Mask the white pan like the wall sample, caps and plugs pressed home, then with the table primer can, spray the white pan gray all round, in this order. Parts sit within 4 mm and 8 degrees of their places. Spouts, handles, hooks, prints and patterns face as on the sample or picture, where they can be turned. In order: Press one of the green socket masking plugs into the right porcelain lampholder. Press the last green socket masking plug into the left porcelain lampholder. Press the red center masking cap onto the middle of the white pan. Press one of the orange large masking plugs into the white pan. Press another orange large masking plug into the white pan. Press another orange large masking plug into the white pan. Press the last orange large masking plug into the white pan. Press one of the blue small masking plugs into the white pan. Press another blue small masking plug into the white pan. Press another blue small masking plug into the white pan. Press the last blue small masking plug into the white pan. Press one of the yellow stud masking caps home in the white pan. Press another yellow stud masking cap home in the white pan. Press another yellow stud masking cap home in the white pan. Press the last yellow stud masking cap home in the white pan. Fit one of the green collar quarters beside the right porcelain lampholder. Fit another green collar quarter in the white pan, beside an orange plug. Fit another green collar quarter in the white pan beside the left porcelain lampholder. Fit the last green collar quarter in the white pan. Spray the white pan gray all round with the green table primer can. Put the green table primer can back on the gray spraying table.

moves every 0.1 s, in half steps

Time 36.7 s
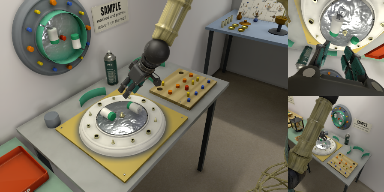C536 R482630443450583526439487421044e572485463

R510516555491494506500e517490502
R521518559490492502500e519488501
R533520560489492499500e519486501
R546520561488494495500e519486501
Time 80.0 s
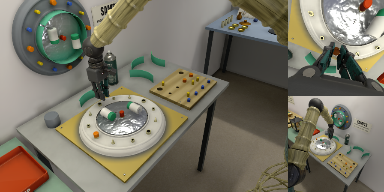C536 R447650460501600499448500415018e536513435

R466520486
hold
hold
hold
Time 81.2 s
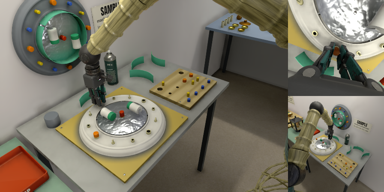C536 R444656460500600500448500415018e532520435

R500518500502500500500
R500524500
R498524500
hold
hold
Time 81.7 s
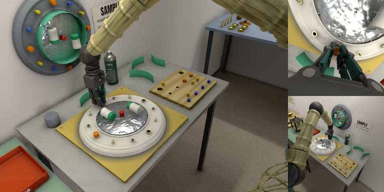C536 R444657459500600500448500415017e531521435

R500512500
R500504500500500500522
R500502500
hold
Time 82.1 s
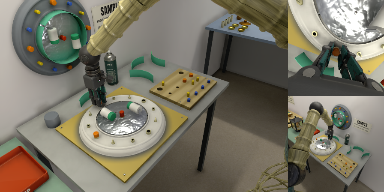C536 R444657460501600500448500415033e532521434

hold
hold
hold
hold
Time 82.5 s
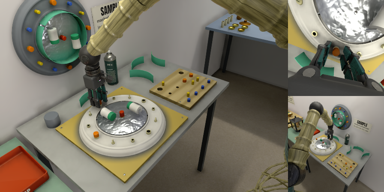C536 R444657460500600500448500415039e532521434

R500478498
R504458501
R533450516
R565458531
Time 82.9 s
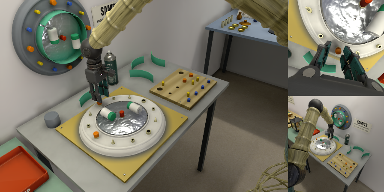C536 R449649462500600500448500415039e535515435

R585468545
R595480548
R597490548
R597494550
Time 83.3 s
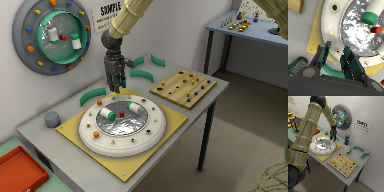C536 R466645471500600500448500415039e546502442

R599498549
R599498549
R597498548
R597500548
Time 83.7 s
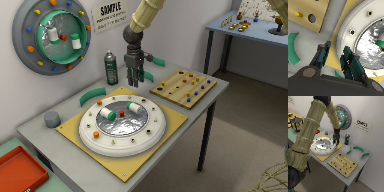C536 R490645483500600500448500415039e556493451

R599500549
R599498549
R597498550
R597500548500500500500
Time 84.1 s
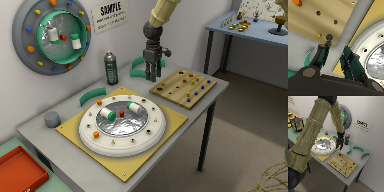C536 R512645495500600500448500415039e567487460

R599500549
R599500549
R597504548
R595512548
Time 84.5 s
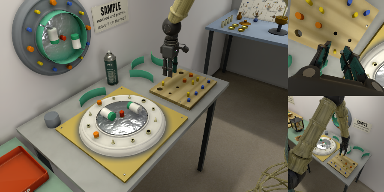C536 R533646506499600500448500415039e580483470

R592526547
R585540545
R571552536
R549552525
